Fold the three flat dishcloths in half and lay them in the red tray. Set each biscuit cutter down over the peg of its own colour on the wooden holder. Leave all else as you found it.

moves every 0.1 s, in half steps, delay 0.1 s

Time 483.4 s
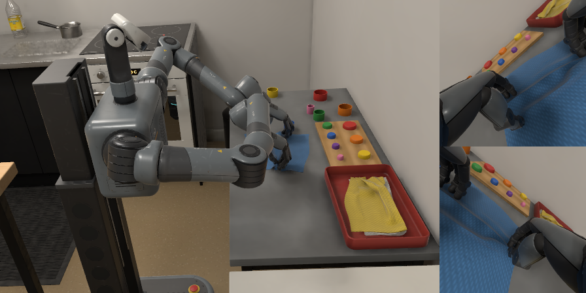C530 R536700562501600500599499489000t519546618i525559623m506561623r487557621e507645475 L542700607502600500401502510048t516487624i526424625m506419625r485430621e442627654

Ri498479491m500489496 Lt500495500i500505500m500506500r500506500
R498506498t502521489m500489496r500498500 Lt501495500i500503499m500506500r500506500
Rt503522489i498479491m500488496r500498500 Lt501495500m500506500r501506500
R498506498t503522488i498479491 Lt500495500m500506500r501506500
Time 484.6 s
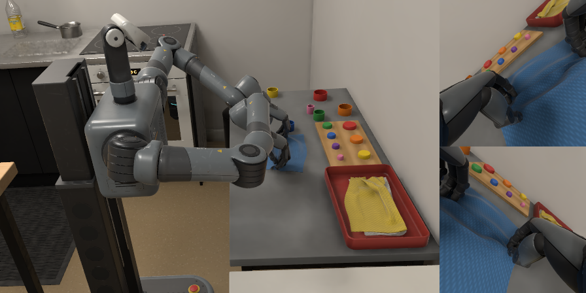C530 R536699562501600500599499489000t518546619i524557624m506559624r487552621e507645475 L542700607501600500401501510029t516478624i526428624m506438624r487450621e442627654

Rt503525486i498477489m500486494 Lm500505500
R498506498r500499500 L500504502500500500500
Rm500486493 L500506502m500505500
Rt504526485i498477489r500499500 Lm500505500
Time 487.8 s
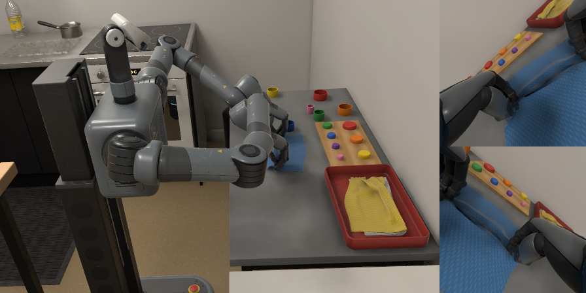C530 R535700561500600500599500490000t516550619i524554625m506551623r487547620e507645475 L542699607502600500401502511000t518457621i525442624m506446627r487452621e442626654

hold
R500500500 L498502500
R500496500 L498498500
R500490502i498477488 L500492500498502502500
R500484502500502500500 L500486498
R500480502 L500482498500502500500i498520491
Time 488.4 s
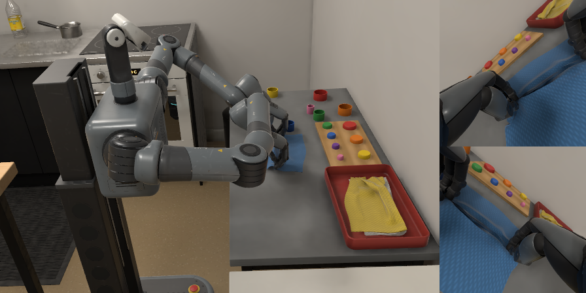C530 R535698562500600499599500489000t516550619i524554625m506551623r487547620e507644475 L542698607501600500401501511000t519456621i525442624m506447627r487452621e441624653

R500478502502502500500 L500480498
R500476500502504500500 L500476498500502500500
R500474500 L500474498500504500500
R500478500 L500478500
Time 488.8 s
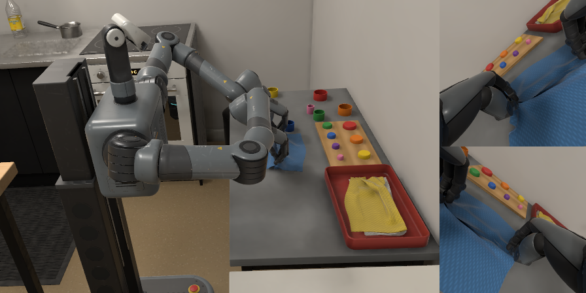C530 R535693562500600500599500487000t516550619i524554625m506551623r487547620e508642475 L542693606501600500401501513000t519455621i525442624m506450627r487452621e441619652

Rr500504501 L500488500
R500498500
hold
Rt505522487i498479490m500492496r500502500 Lt503473485i498519492m500514491r500499500
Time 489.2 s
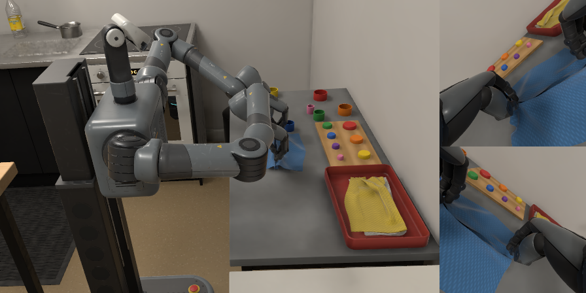C530 R535691562500600500599500487000t516550619i524554625m506551623r487551621e508641475 L542691606501600500401501514000t519455621i525442624m506450627r487452621e441618652

Rt502506496i499493496m500503500r499509501 Lt501489494i499508496m500501496r499491501
R500502500t500479503i501513501m500519502r498517501 L500502500t499514502i501491500m500482500r498481501
R500504500t498465504i502522502m500525502r498521500 L500506500t498529503i502481501m500476499r498473500
R500504498t498465504i502519501m500521502r499515499 L500506500t499532503i502479501
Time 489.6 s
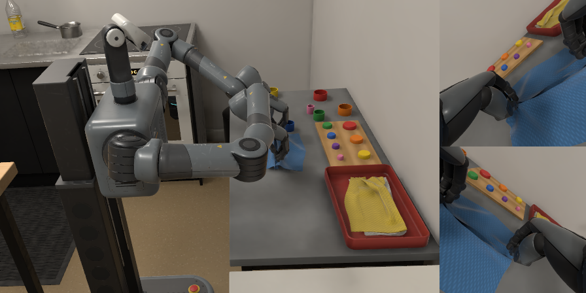C530 R535692562500600500599500487000t516543620i525559625m506560624r486562622e508641475 L542692606501600500401501514001t518458620i525439623m506442625r486440622e441619652

R500504498t500479501i501516500m500513500r499509499 L500506500t499521502i501487501m500486499r499489499
R500504498t501492500i501507499r499507499 L500506500t500508500r499494499
R500504500500502498500t501498500 L500506500t500501500
R500504500r500503500 L500506500i500501500r500498500
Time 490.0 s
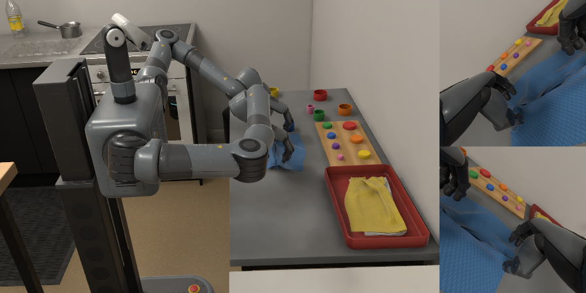C530 R536693562501600500599499486048t516515623i526579626m506578625r485577621e508641475 L542693606501600500401501514046t517485623i526422625m506423625r485423621e441620653

R500504500 L500506500
R500504498t501501501i500499500m500499500 L500506500
Ri500499499 L500504500
R500502500 L500502500
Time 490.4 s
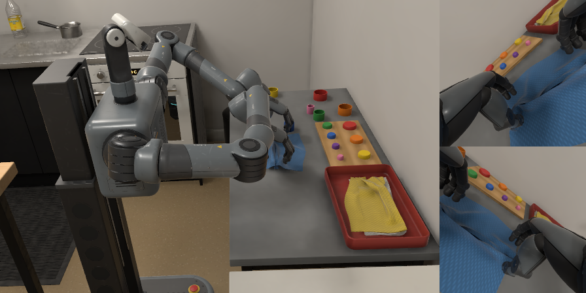C530 R536693562501600500599499486047t516515623i526578625m506578625r485578621e508642475 L542694606501600500401501514045t517484623i526423625m506422625r485422621e441621653

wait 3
L500500500
R498500498
hold
R500500498
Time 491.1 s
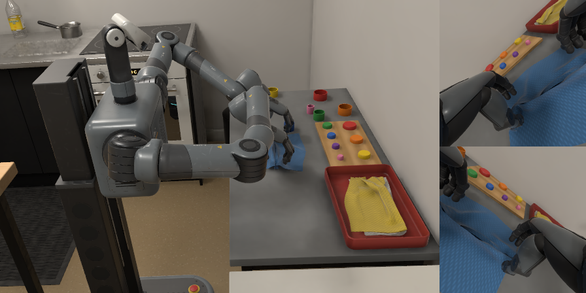C530 R535693562501600500599499486046t517516624i526578624m506578625r485578621e508642475 L542694607501600500401501514045t517484623i526423625m506422625r485422621e441621653

hold
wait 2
Lt500503501i500495500m500499500
Lt499517501i502479497m500487499r499494500
Lt499534496i503466493m500468495r498481499
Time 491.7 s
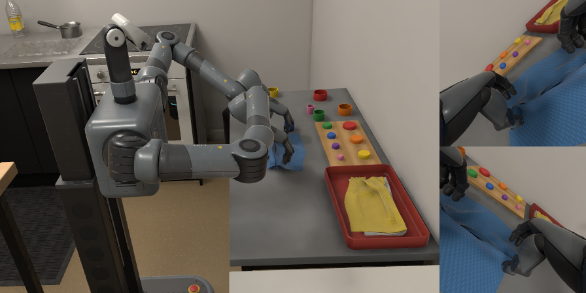C530 R535693562501600500599499486046t517516624i526578624m506578625r485578621e508642475 L542694607501600500401501514063t516493625i527411624m506416625r484420621e441621653

Lt500544487i504459486m500459490r496461491
Lt501536484i504466484m500464487r496460487
Lt501523485i502479487r497470488
Lm500486491
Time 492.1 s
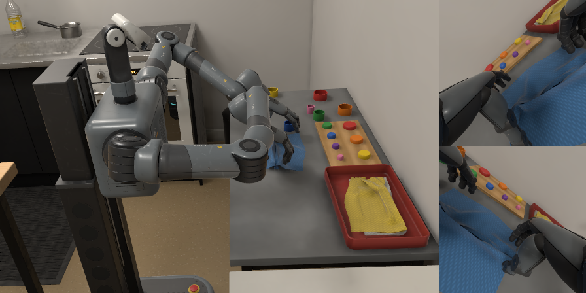C530 R535693562501600500599499486046t517516624i526578624m506578625r485578621e508642475 L542694607501600500401501514096t517533611i532372607m506375612r480377609e441621653

Lt500507493r499490493
hold
hold
Rt500497500i500505500m500501499
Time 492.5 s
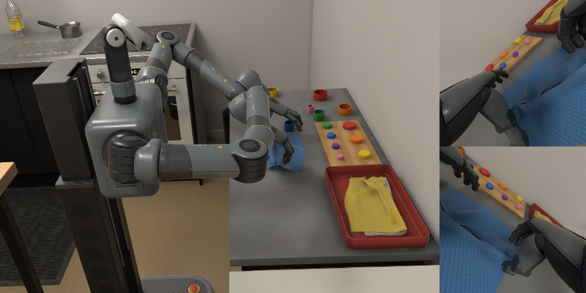C530 R535693562501600500599499486046t517516624i526578624m506578625r485578621e508642475 L542694607501600500401501514096t517537607i532370606m506369608r480369604e441621653

Rt499483501i502520498m500513499r499506500
Rt500466496i504538491m500531495r498519499
Rt500456487i505544484m500541490r496539491
Rt501464483i503532485m500537487r496540487
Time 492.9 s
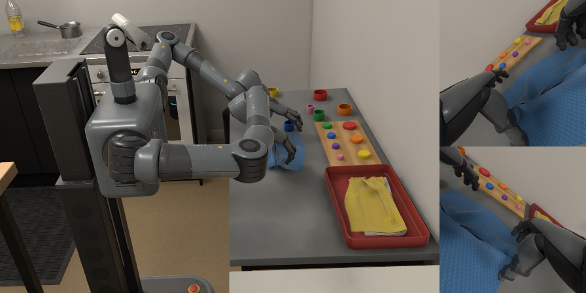C530 R535693562501600500599499486096t517479618i531619614m506611619r482605618e508642475 L542694607501600500401501514096t517537607i532370606m506369608r479369604e441621653

Rt501477485i502518488r497530488
Ri501507495m500514491
Rr499510493
hold
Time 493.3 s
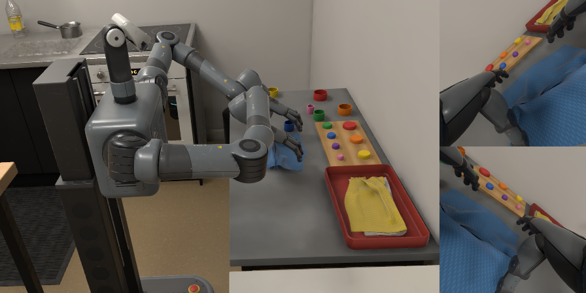C530 R535693562501600500599499486096t517463607i532630606m506630608r480628606e508642475 L542694607501600500401501514096t517537607i532370606m506369608r479369604e441621653

Rt500501500i500498501m500500501r500502499 Li500501501m500501501r500501501
Rt500508508i499493506m500493506r501491508 Lt500495504i499506506m500507506r501506506
Rt500512509i499487510m500488510r501488510 Lt500492508i499512510m500512510r501512510
Rt500512508i499488510m500487510r501487510 Lt500489509i499512510m500513510r501512510
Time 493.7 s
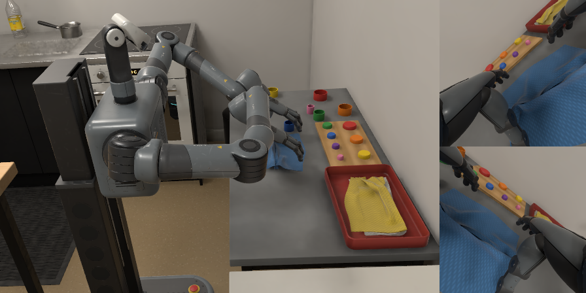C530 R535693562501600500599499486096t517469613i531624612m506625613r480623611e508642475 L542694607501600500401501514096t517533610i531375611m506375613r480374609e441621653

Rt500513506i499487509m500487509r501486509 Lt500489506i498514509m500513508r501513509
Ri499487508m500487508r501487507 Lt500488505i499513508m500513507r501512508
Ri499486507m500487505r501486505 Lt500491504i499513507m500512506r501513506
Ri499486505m500487503r501487502 Li499511505m500511504r501512504
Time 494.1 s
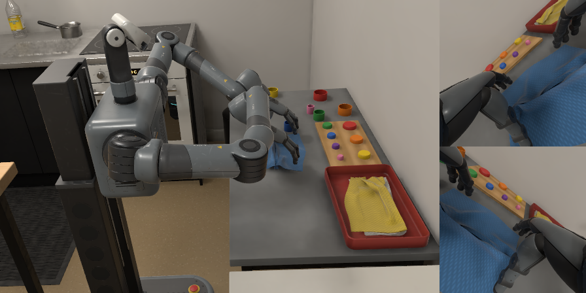C530 R535694562501600500599499486096t518482620i529608622m506609624r482607620e508642475 L542694607501600500401501514096t517520619i529391622m506391623r482390619e441621653

Rt499503502i499488503m500488501r501489501 Li499512503m500511502r501512502
Rt499505503i499491501m500488501r501488500 Lt500497501i499509501m500511500r501511501
Rt499510504i499490500m500488500r501489500 Lt500496502i499510500m500512500r501512500
Rt500512503i499491500m500495500r500496500 Lt500491504i499510500m500511500r501511500
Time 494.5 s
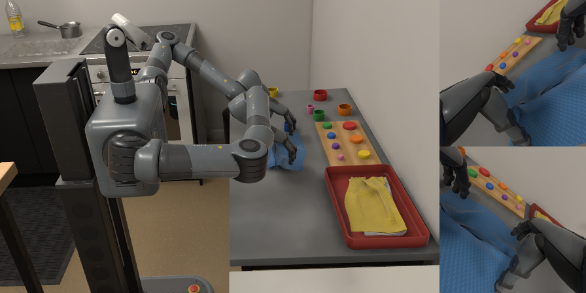C530 R535693562501600500599499486091t517487622i528594625m506594625r483592621e508642475 L542694607501600500401501514094t517515621i528404625m506404624r483405621e441621653

Rt500511502i500497500m500496500r500496500 Lt499489503i499505500m500505500r500504500
Rt500509501i500497500m500497500 Lt499489502i500505500m500504500r500504500
Rt500510500 Lt500490501i500502500
Rt500509501i500495500m500497500 Lt500491500r500502500
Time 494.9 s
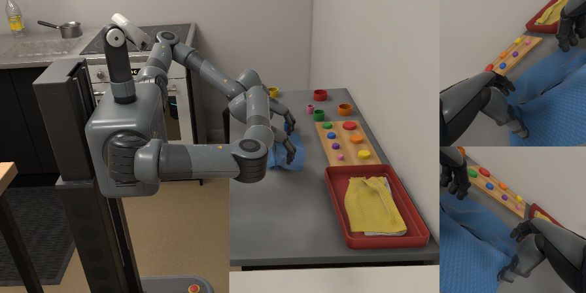C530 R535693562501600500599499486070t517502624i527588625m506589625r484588621e508642475 L542694607501600500401501514073t517501624i527412625m506411625r484412621e441621653

Rt500499500i500500499m500499500 Lt500494499
Rt500501500 Lt500493501i500506500m500504500
Rt500500499i500502500 Lt500500499i500501500m500501500
Rt500501499 Lt500497500i500502500m500501500
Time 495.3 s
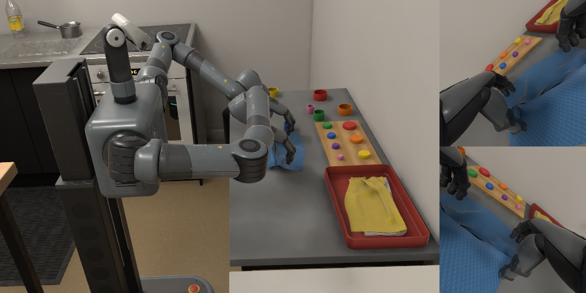C530 R535693562501600500599499486068t517504624i527588625m506588625r484588621e508642475 L542694607501600500401501514065t517496624i527415625m506414625r484412621e441621653

Rt500501499 Lt500485499i500506500m500503499
Rt500509500i499493500m500497499 Lt500499500i500498500m500498500
Rt501522499i499487499m500493499 Lm500498500
Rt500499500i500501500m500501500
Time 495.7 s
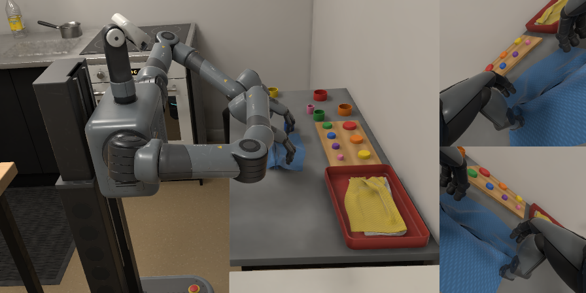C530 R535693562501600500599499486055t517512624i527582625m506585624r484588621e508642475 L542694607501600500401501514061t517491624i527415625m506413624r484412621e441621653

Rt500493500
hold
R500502500
hold
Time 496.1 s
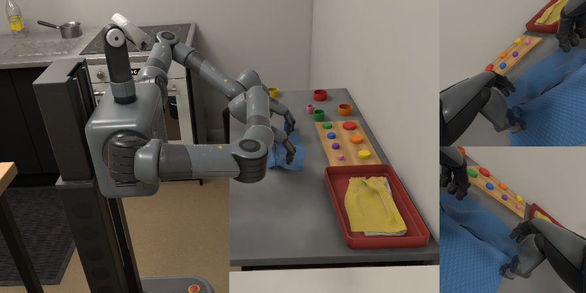C530 R535694562501600500599499486066t517506624i527588625m506588625r484588621e508642475 L542694607501600500401501514065t517494624i527413625m506412624r484412621e441621653

L500500498502502498500
hold
R502500498 L498500500500500500500
hold
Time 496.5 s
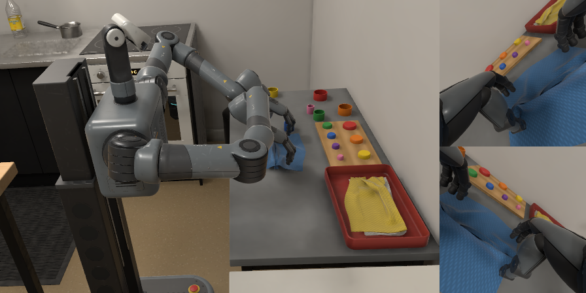C530 R536694561501600500599499486066t517505624i527588625m506588625r484588621e508642475 L542695606501600500401501514065t517494624i527413625m506412624r484412621e441621653

R500502500 L500500500
R500502500
hold
L500500498
R500500500
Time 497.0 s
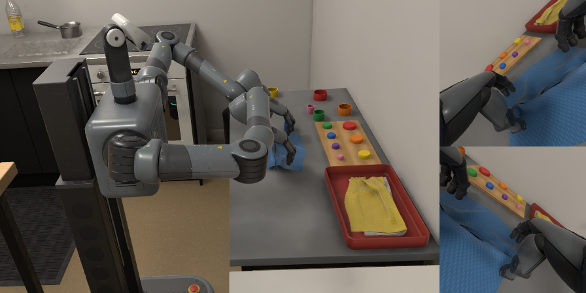C530 R536694561501600500599499486066t517505624i527588625m506588625r484588621e508642475 L542695606501600500401501514065t517494624i527413625m506412624r484412621e441621653

R502502500
hold
L500502500
hold
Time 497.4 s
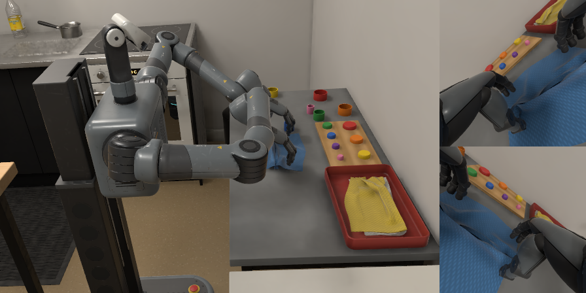C530 R536695561501600500599499486066t517505624i527588625m506588625r484588621e508642475 L542695606501600500401501514065t517494624i527413625m506412624r484412621e441621653

R500500500
L500500498
R500502500
hold
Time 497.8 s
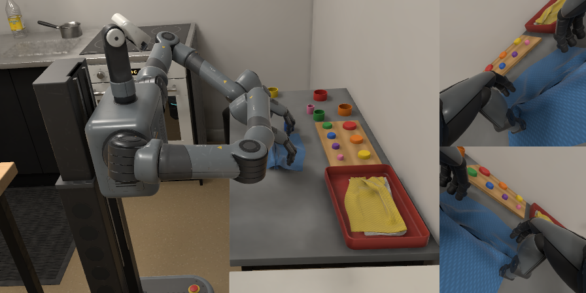C530 R536695561501600500599499486066t517505624i527588625m506588625r484588621e508642475 L542695606501600500401501514065t517494624i527413625m506412624r484412621e441622653

hold
hold
R500500500
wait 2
R500506498498500500500 L500506500
R500512498 L500512500
R500516500 L500514500
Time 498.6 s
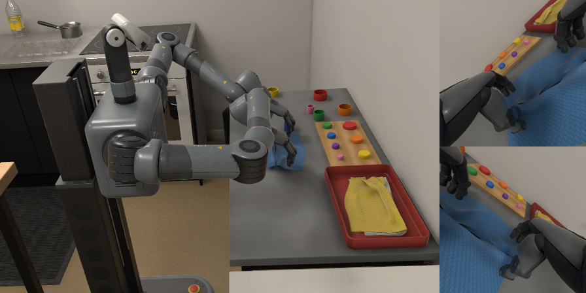C530 R536697561501600499599499486066t517505624i527588625m506588625r484588621e508642475 L542697606501600500401501514065t517494624i527413625m506412624r484412621e441623653

R500514500 L500514500
R500508500
hold
hold
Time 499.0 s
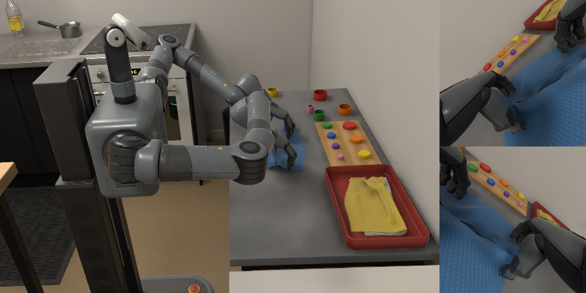C530 R536698561501600499599499486066t517505624i527588625m506588625r484588621e507643476 L542698606501600500401501514065t517494624i527413625m506412624r484412621e442625654

hold
R500502500 L500502500
R500504500 L500504500
R500504500 L498504500
R500504500 L498504498
R500504498 L500504498
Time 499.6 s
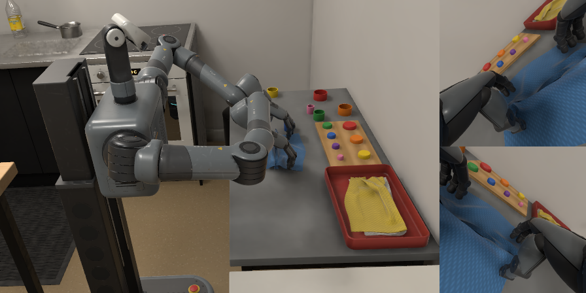C530 R536699561501600499599499486066t517505624i527588625m506588625r484588621e507644476 L542699606501600500401501514065t517494624i527413625m506412624r484412621e442625654

R500504498 L500504500
R500504500 L500504500
R500504500 L500504500
R500504500 L500504500
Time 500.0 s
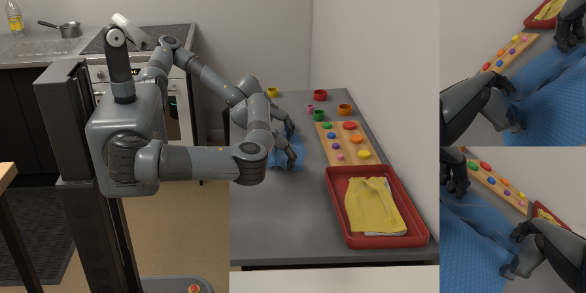C530 R536700561501600499599499486066t517505624i527588625m506588625r484588621e507644476 L542700606501600500401501514065t517494624i527413625m506412624r484412621e442626654

L500504500
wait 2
Rt500498500i500502500m500502500r500502500 L500504500500500500500t500503500i500497500m500497500r500498500
Rt500497500m500503500 Lm500496501
Lr500498500
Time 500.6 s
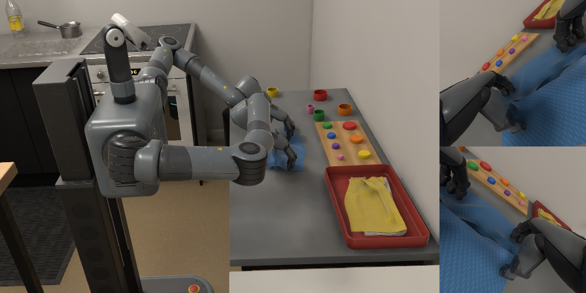C530 R536700561501600499599499486068t517505624i527589625m506589624r484590621e507644476 L542700606502600500401502514068t517495624i527410625m506412624r484410621e442627654

Rm500503500 Lm500496501
R498506500t500495500i500502500m500504500r500502500 Lt500505499i500497500m500492500r500497500
Rt500495499m500504500 Lt500506499m500491500
R500504500t500494499 Lm500491500
Rt500493499 Lt500502500m500492500
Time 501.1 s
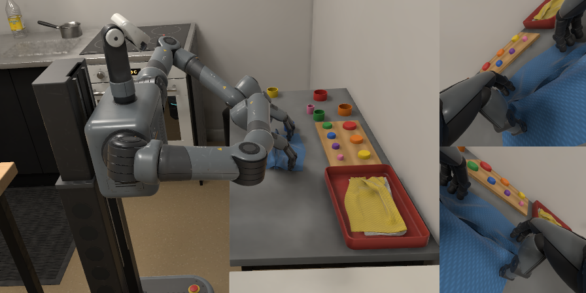C530 R536700561501600499599499486072t517503623i528591625m506592624r483591621e507644476 L542700606502600500401502514076t517501623i528407625m506408624r483408621e442627654

R500504500t500493499i500502499m500504500r500502500 Lt500502500i500497500m500490500r500497500
Ri500502500 Lm500490500
R502504500500500502500i500501500 L502504502
R502504500t501498500
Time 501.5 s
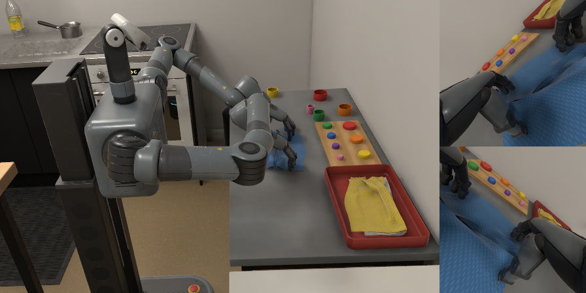C530 R536700561501600499599499486080t517497623i528593625m506593624r483593621e507644476 L542700606502600500401502514082t517502623i528405625m506402624r483405621e442627654

Rt500500501i500501500m500505501r500502500 Lt500502501i500497500m500493500r500497500
Rt500502501 L502506500t500503501
R502506500m500506501r500501500 Li500498500
Lm500498500
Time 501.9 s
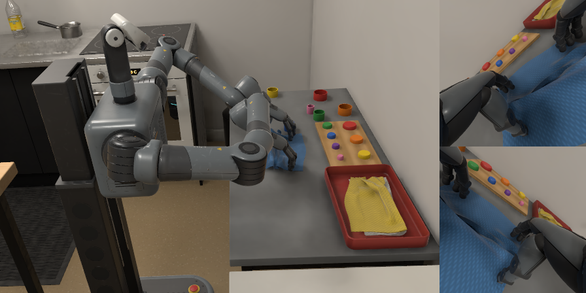C530 R536700561501600499599499486081t517497623i528594625m506594624r483595621e507644476 L542700606502600500401502514087t516503624i528402625m506396624r483402621e442627654

R504506499t500500501i500502500m500508500r500502500 L500504502t501506499i500498500m500502500r500497500
R504504499 L500506502t501507498m500504500
Rt500498500i500503500m500510500r500503500 Lt501511497i500496500m500501500r500495500
Rm500507500 Lt501509497
